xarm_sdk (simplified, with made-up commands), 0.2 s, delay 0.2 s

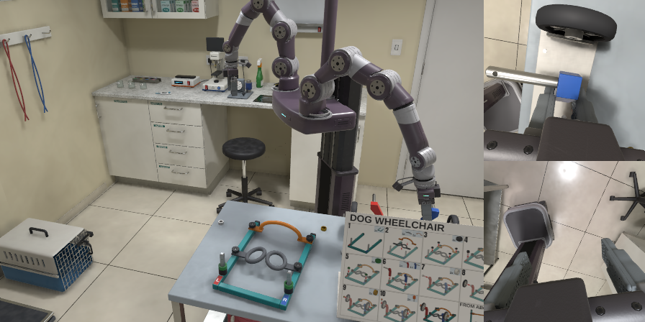R 277 -385 335, 0 0 -100, 0 -100 0, 94. L -212 579 109, -19 11 -98, 50 87 0, 25. Base. Camera 653 1548 898, -19 -88 -44, -97 22 -2
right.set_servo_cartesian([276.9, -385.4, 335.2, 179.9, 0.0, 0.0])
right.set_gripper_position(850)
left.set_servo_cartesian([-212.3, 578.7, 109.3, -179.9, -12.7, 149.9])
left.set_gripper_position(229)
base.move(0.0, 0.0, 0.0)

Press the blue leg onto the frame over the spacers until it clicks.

right.set_servo_cartesian([276.9, -385.9, 335.1, 180.0, 0.0, 0.0])
left.set_servo_cartesian([-197.4, 579.4, 165.2, -180.0, -12.7, 147.1])
left.set_gripper_position(0)
base.move(0.0, 0.1, 0.0)
